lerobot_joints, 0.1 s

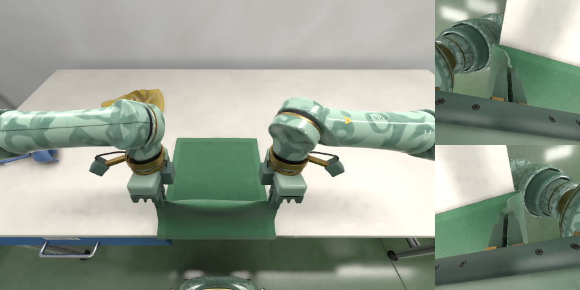R joints 83 40 -87 127 -127 113 140, 316 -132 905, -25 0 -97, -97 -1 25, 4. L joints 83 40 -87 127 127 -113 34, 319 134 905, -24 0 -97, 97 -1 -24, 4. Torso joints 296. Base. Head 0 52. Camera 158 0 1324, 62 0 -79, 0 -100 0
{"right_j1.pos": 82.8, "right_j2.pos": 39.6, "right_j3.pos": -86.7, "right_j4.pos": 127.3, "right_j5.pos": -126.8, "right_j6.pos": 113.3, "right_j7.pos": 140.1, "right_grip.pos": 4, "left_j1.pos": 83.1, "left_j2.pos": 40.0, "left_j3.pos": -87.0, "left_j4.pos": 127.4, "left_j5.pos": 126.9, "left_j6.pos": -112.9, "left_j7.pos": 33.9, "left_grip.pos": 4, "t1.pos": 296.2, "forward.pos": 0.0, "left.pos": 0.0, "turn_left.pos": 0.0, "pan.pos": 0.0, "tilt.pos": 52.0}

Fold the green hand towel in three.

{"right_j1.pos": 82.0, "right_j2.pos": 38.5, "right_j3.pos": -87.6, "right_j4.pos": 120.6, "right_j5.pos": -124.6, "right_j6.pos": 112.7, "right_j7.pos": 134.9, "right_grip.pos": 3, "left_j1.pos": 80.4, "left_j2.pos": 38.7, "left_j3.pos": -85.7, "left_j4.pos": 120.8, "left_j5.pos": 129.0, "left_j6.pos": -114.7, "left_j7.pos": 29.5, "left_grip.pos": 3, "t1.pos": 295.8, "forward.pos": 0.0, "left.pos": -0.2, "turn_left.pos": 0.0, "pan.pos": -0.2, "tilt.pos": 52.0}
